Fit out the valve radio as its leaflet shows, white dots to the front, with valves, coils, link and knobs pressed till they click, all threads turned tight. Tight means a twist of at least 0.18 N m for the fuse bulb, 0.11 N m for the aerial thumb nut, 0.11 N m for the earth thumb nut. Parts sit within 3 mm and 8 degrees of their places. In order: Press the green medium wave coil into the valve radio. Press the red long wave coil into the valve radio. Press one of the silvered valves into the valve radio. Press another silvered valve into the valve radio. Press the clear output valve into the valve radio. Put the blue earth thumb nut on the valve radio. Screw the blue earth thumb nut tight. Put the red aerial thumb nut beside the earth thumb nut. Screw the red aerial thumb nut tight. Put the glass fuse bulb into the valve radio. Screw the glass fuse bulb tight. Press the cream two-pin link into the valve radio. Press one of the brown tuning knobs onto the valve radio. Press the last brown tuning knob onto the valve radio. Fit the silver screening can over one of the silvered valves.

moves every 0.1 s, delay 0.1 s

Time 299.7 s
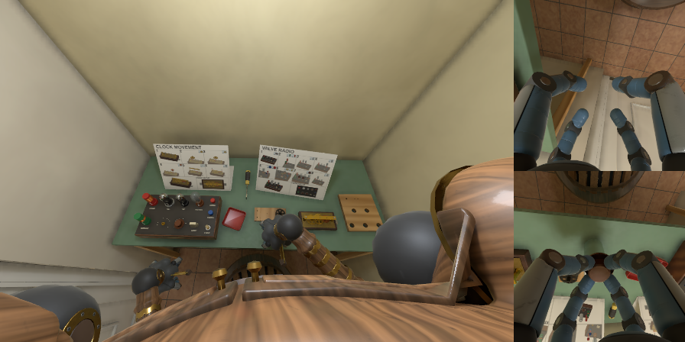C557 R516709297485598515424479561027t500476678i523500678m500523678r477499678e605661222 L398741260482598512578522442059t500540679i539500679m500461679r461500679e458649162

R442496499500500508500
R442497503499499506500
R442498506498499504500
R442499508498499503500
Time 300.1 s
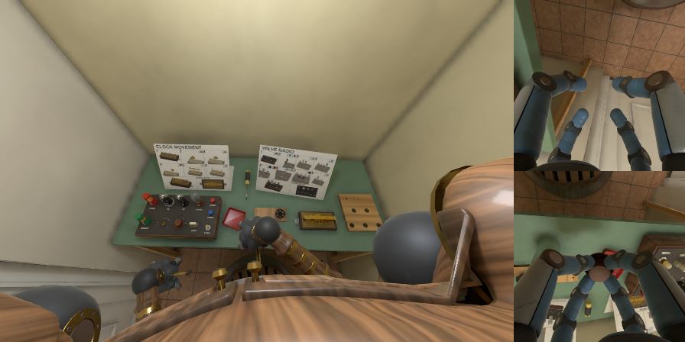C557 R490707297475596515426471561027t500476678i523500678m500523678r477499678e593669230 L398741260482598512578522442059t500540679i539500679m500461679r461500679e458649162

R443499509499499503500
R443499510500499504500
R443499511i479499488r522502488
R444499512499500503500
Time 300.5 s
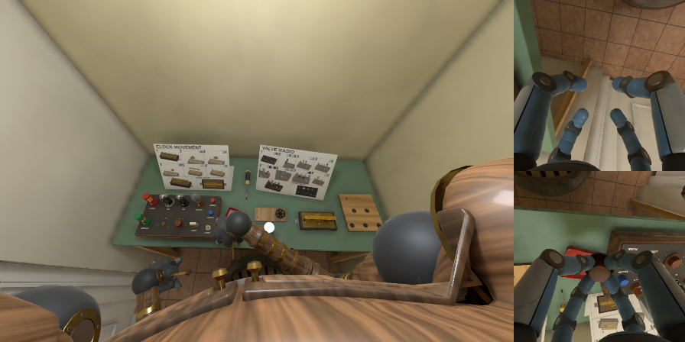C557 R465707301472595514427469561027t500476678i523500678m500523678r477500678e573676244 L398741260482598512578522442059t500540679i539500679m500461679r461500679e458649162

R444499512499500503500
R444499512500500503500
R444500512500500503500
R445500512500499503500
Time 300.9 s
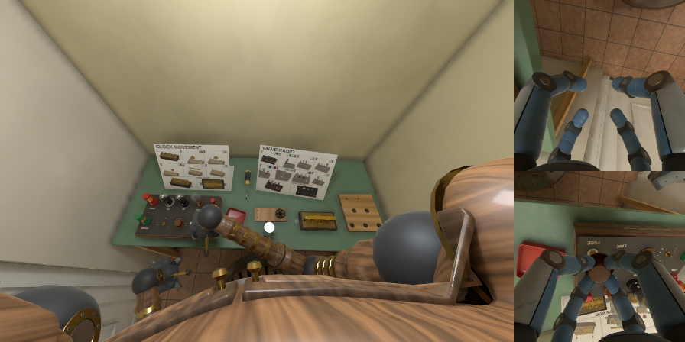C557 R439707306469594514428468561027t500476678i523500678m500523678r477500678e554677258 L398741260482598512578522442059t500540679i539500679m500461679r461500679e459649162

R445500511499499501500
R444500510497500498500
R446500510496500494500e439480527
R452500509496500490500e435475518
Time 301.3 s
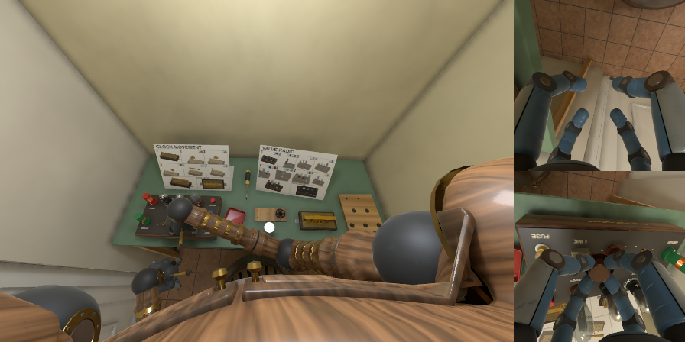C557 R415708311472595511427471562027t500476678i523500678m500523678r477500678e533673272 L398741260482598512578522442059t500540679i539500679m500461679r461500679e459649162

R456499505495499489500e435470516
R460499505495500489500
R464500505496500490500
R466500504497500491500m501478487r522501488
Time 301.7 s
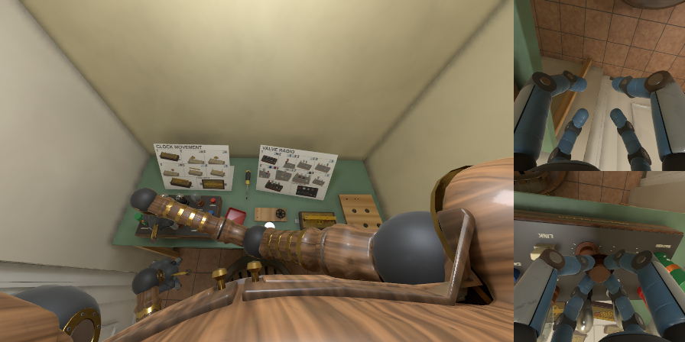C557 R396708313490599504423489563027t500476678i523500678m500523678r477500678e505660280 L399741260482598512578522442059t500540679i539500679m500461679r461500679e459649162

R468502503497500493500
R468504503498500495500
R476507503499500498500
R490508500
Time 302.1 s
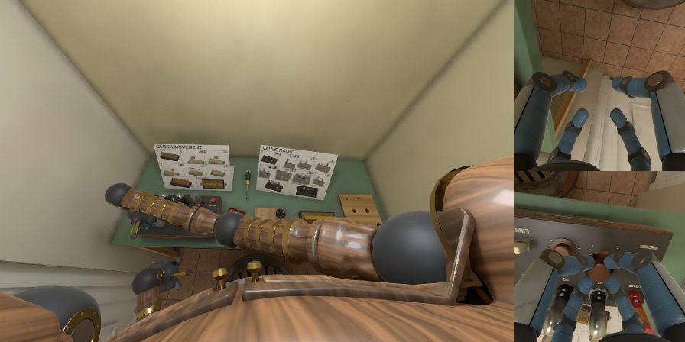C557 R382710315501600500423501563027t500476678i524500678m500523678r477500678e484641286 L399741260482598512578522442059t500540679i539500679m500461679r461500679e460649161

R500508499
R503506499
R502503500
hold
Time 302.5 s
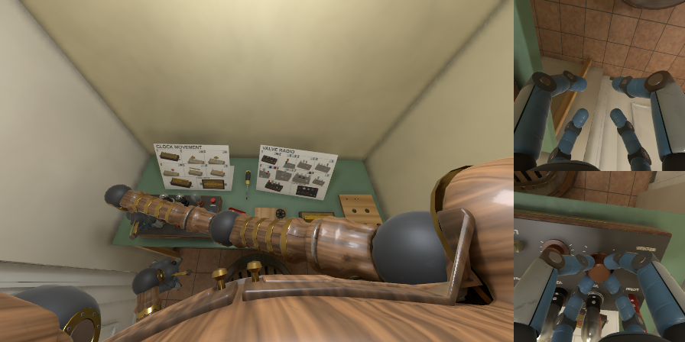C557 R380714315500600500423500563027t500476678i524500678m500523678r477500678e481638286 L399741260482598512578522442059t500540679i539500679m500461679r461500679e459649161

hold
hold
hold
hold
hold
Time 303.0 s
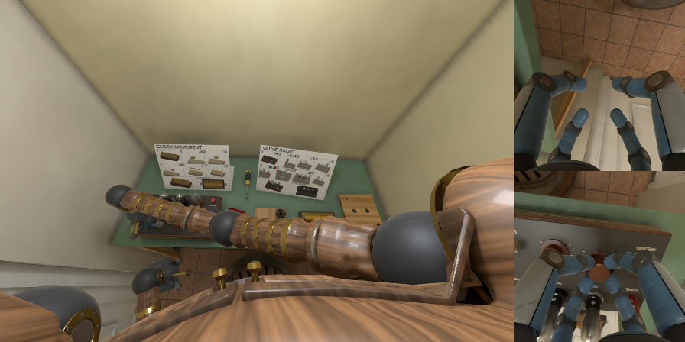C557 R380714315500600500423500563027t500476678i524500678m500523678r477500678e481638286 L399741260482598512578522442059t500540679i539500679m500461679r461500679e460649161

R503498498
hold
hold
hold
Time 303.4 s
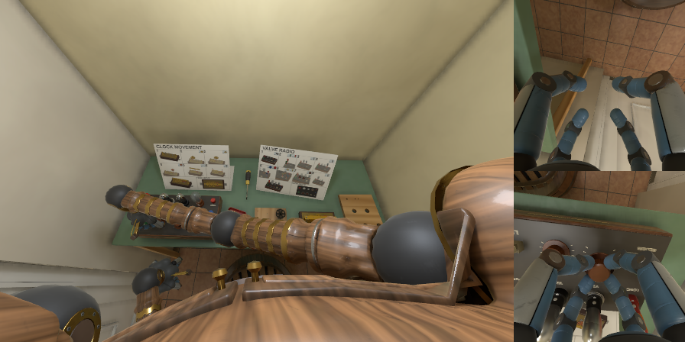C557 R381714315500600500423500563027t500476678i524500678m500523678r477500678e481639286 L399741260482598512578522442059t500540679i539500679m500461679r461500679e459649161

R501505499499500500500
R501511500
R501511500
R501506499
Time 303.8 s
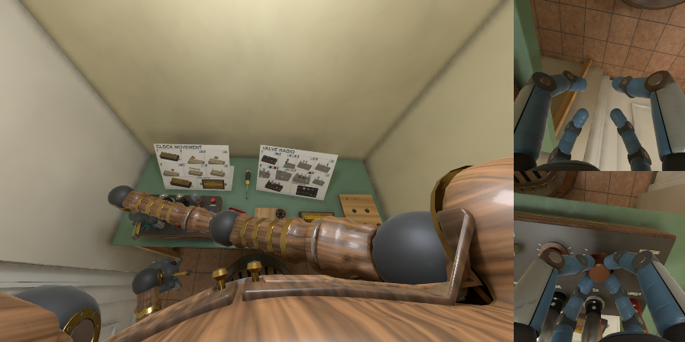C557 R381717315500600499423501563027t500476678i523500678m500523678r477500678e481638286 L399741260482598512578522442059t500540679i539500679m500461679r461500679e459649161

R501506499
R502507499
R501504499
hold
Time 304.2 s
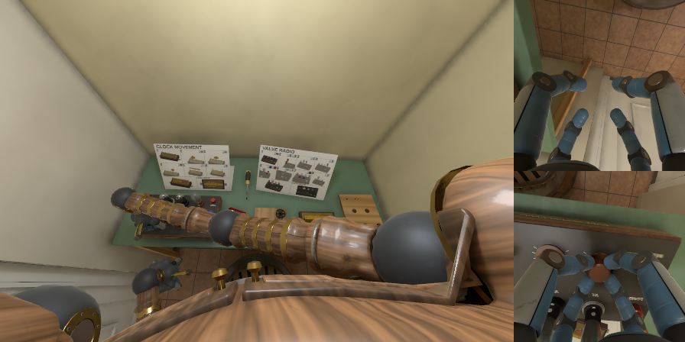C557 R381720315500600499423501563027t500476678i524500678m500523678r477500678e480638286 L399741260482598512578522442059t500540679i539500679m500461679r461500679e459649161

hold
hold
R502505499
R502511499
R501511499
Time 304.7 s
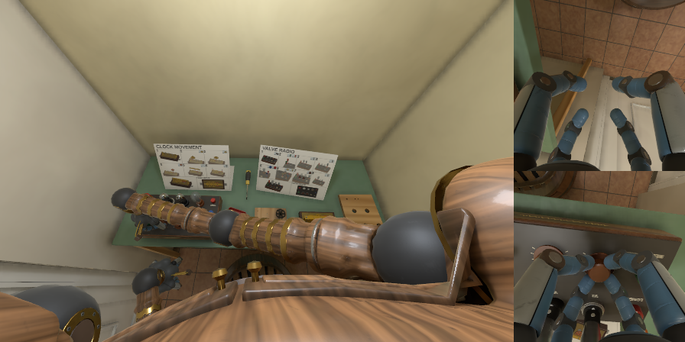C557 R381721315500600499423501563027t500476678i524500678m500523678r477500678e480638286 L399741260482598512578522442059t500540679i539500679m500461679r461500679e459649161

R502510499
hold
hold
R502504499
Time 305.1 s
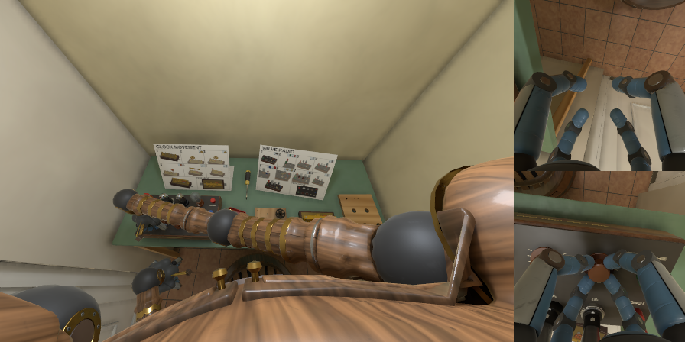C557 R380723315500600499423500563027t500476677i523499678m500522678r477499678e478637287 L398741260482598512578522442059t500540679i539500679m500461679r461500679e459649162

R502499499
R502497499
R502496499
hold
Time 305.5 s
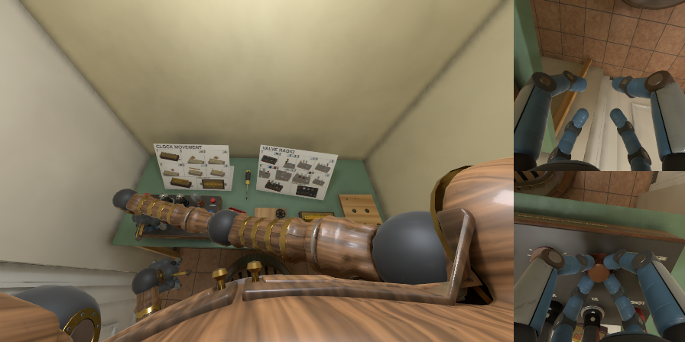C557 R381723315500600499423501563027t500476678i523499678m500523678r477499678e480637286 L399741260482598512578522442059t500540679i539500679m500461679r461500679e459649161

Ri478500488m499478488r522500488
R501496499
hold
Rt500510495i483500491m500483491r517500491
Rt500504498i494500497m500494497r506500497
Rt500499500i501500500m500501500r499500500
Rt500499500i501500500m500501500r499500500
